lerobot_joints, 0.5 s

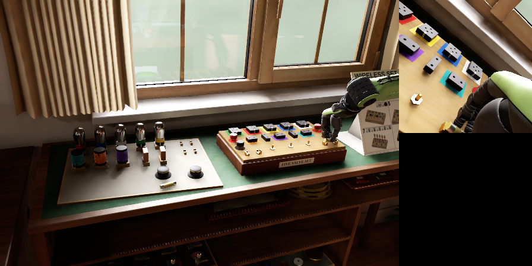R joints -10 36 101 -100 95, 322 -461 81, -11 1 -99, -7 -100 0, 3, tips 14 37 124, 24 55 126, 6 55 124, -10 42 58. Torso joints 817. Base. Camera 1077 383 569, -29 -86 -43, -95 31 3
{"j1.pos": -9.8, "j2.pos": 36.5, "j3.pos": 100.8, "j4.pos": -100.1, "j5.pos": 95.2, "grip.pos": 3, "thumb_x.pos": 13.6, "thumb_y.pos": 37.2, "thumb_z.pos": 123.7, "index_x.pos": 24.3, "index_y.pos": 55.5, "index_z.pos": 125.9, "middle_x.pos": 6.0, "middle_y.pos": 55.0, "middle_z.pos": 124.3, "ring_x.pos": -9.8, "ring_y.pos": 42.0, "ring_z.pos": 57.8, "t1.pos": 817.0, "forward.pos": 0.0, "left.pos": 0.0, "turn_left.pos": 0.0}

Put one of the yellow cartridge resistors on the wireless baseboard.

{"j1.pos": -9.3, "j2.pos": 35.6, "j3.pos": 98.0, "j4.pos": -97.8, "j5.pos": 94.8, "grip.pos": 0, "thumb_x.pos": 16.5, "thumb_y.pos": 56.2, "thumb_z.pos": 116.7, "index_x.pos": 21.0, "index_y.pos": 43.6, "index_z.pos": 121.9, "middle_x.pos": 5.8, "middle_y.pos": 47.0, "middle_z.pos": 120.6, "ring_x.pos": -9.8, "ring_y.pos": 42.5, "ring_z.pos": 57.4, "t1.pos": 816.3, "forward.pos": -0.2, "left.pos": 0.0, "turn_left.pos": 0.0}
